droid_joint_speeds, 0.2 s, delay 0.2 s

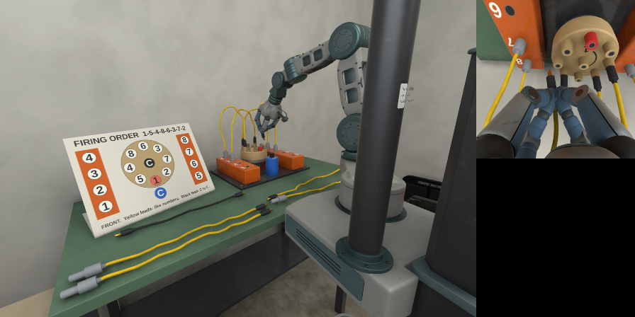R joints 41 -54 5 108 4 32 -48, 665 -15 203, 57 7 -82, 42 83 37, 0, tips 0 -6 158, 9 0 160, 0 10 158, -12 0 158. Torso joints 577. Base. Camera -284 476 355, 90 -33 -27, -36 -93 -5

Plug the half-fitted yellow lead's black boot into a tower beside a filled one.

[0.14, 0.06, 0.03, 0.04, -0.39, -0.15, 0.19, 1.00, 0.000, -0.005, 0.008, 0.006, 0.000, 0.012, 0.000, 0.009, 0.015, -0.006, 0.000, 0.015, 0.000, 0.000, 0.000, 0.00]
